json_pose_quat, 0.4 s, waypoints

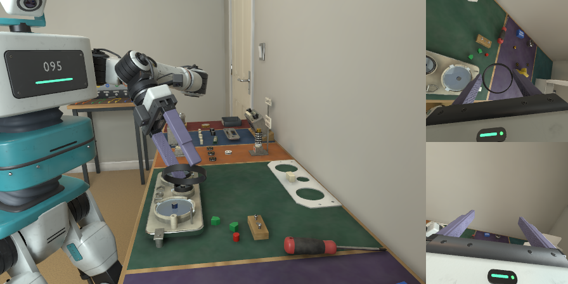R 428 -272 496, 91 41 -7, 42 -90 11, 128. L 473 1 168, 59 -24 -77, 62 -47 62, 89. Base. Camera 737 -504 395, -35 89 -29, 93 36 -3
{"right": {"position": [0.428, -0.272, 0.496], "rotation": [0.108, -0.705, -0.195, -0.673], "gripper": 0.128}, "left": {"position": [0.473, 0.001, 0.168], "rotation": [0.260, 0.830, 0.443, 0.216], "gripper": 0.089}, "base": [0.000, 0.000, 0.000]}

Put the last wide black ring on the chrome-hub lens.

{"right": {"position": [0.428, -0.273, 0.496]}, "left": {"position": [0.448, 0.014, 0.142], "rotation": [0.167, 0.922, 0.233, 0.261], "gripper": 0.084}}
